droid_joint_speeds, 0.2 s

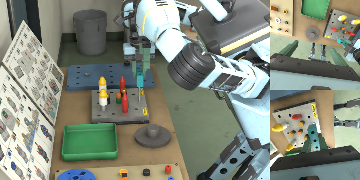R joints 131 22 -89 112 -74 91 -1, 398 -42 121, -1 0 -100, -100 -1 1, 24. L joints 143 37 -78 105 -59 110 -104, 401 164 281, 0 0 -100, 0 -100 0, 110. Torso joints 416. Base. Camera 541 1476 855, -7 -88 -46, -100 9 0

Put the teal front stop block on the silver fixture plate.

[-0.06, -0.02, -0.05, 0.04, -0.08, -0.06, 0.05, 1.00, 0.00, 0.02, 0.00, 0.01, 0.00, 0.00, 0.00, 0.00, 0.000, 0.000, 0.000, 0.00]
